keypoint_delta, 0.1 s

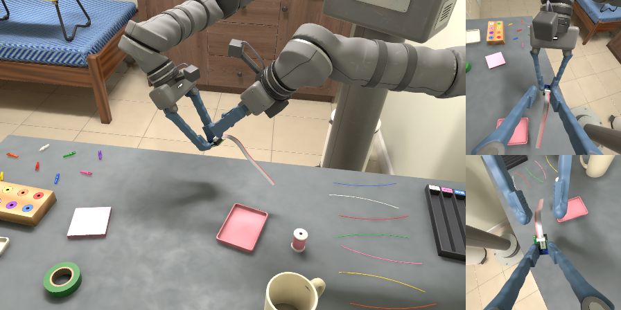R -41 516 685, 53 82 -21, -48 9 -87, 19. L -4 442 645, -55 77 33, 52 0 85, 30. Camera 629, 2 63 78, 100 -3 0

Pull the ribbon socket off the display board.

R502497502500494477519490510 L488514524502499503500499504
